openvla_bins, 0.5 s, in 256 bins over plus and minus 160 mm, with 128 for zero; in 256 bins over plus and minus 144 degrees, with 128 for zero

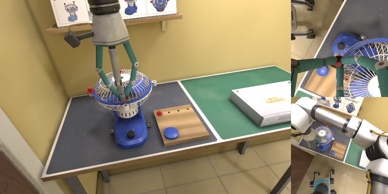R -63 -6 447, 8 80 59, -17 -57 80, 8, tips 0 -11 199, 8 4 199, -8 6 199. Base. Camera 454, -8 -82 -57

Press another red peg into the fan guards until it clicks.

130 139 134 127 128 128 0 128 128 128 128 128 128 128 128 128 128 128 128
